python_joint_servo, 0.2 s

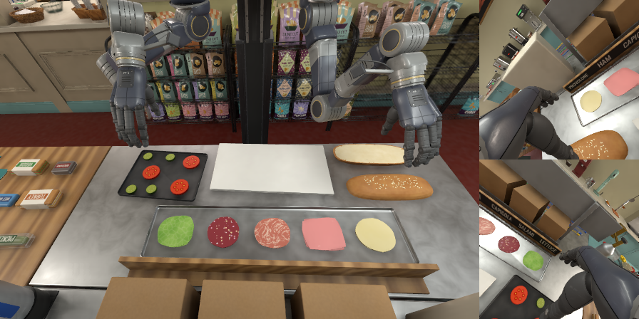R joints 53 77 -54 103 59 -98 34, 518 -258 273, 0 0 -100, 100 0 0, 96, tips 15 -12 123, 21 106 124, 4 106 125, -13 107 122, -28 104 102. L joints 14 46 8 102 -1 -106 -19, 535 349 219, 7 14 -99, -99 -9 -8, 96, tips 15 12 123, 21 -106 124, 4 -106 125, -13 -107 122, -28 -104 102. Torso joints 536. Base. Camera 941 6 617, -67 -7 -74, -5 100 -5
right.servo_j([0.921, 1.346, -0.945, 1.791, 1.024, -1.706, 0.586])
right.gripper.move(0.096)
right.move_thumb(0.015, -0.012, 0.123)
right.move_index(0.021, 0.106, 0.124)
right.move_middle(0.004, 0.106, 0.125)
right.move_ring(-0.013, 0.107, 0.122)
right.move_little(-0.028, 0.104, 0.102)
left.servo_j([0.236, 0.801, 0.138, 1.785, -0.014, -1.842, -0.326])
left.gripper.move(0.096)
left.move_thumb(0.015, 0.012, 0.123)
left.move_index(0.021, -0.106, 0.124)
left.move_middle(0.004, -0.106, 0.125)
left.move_ring(-0.013, -0.107, 0.122)
left.move_little(-0.028, -0.104, 0.102)
torso.move(0.536)
base.move(0.000, 0.000, 0.000)

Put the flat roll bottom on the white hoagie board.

right.servo_j([0.921, 1.345, -0.947, 1.792, 1.023, -1.705, 0.586])
left.servo_j([0.429, 0.756, -0.012, 1.814, 0.130, -1.844, -0.293])
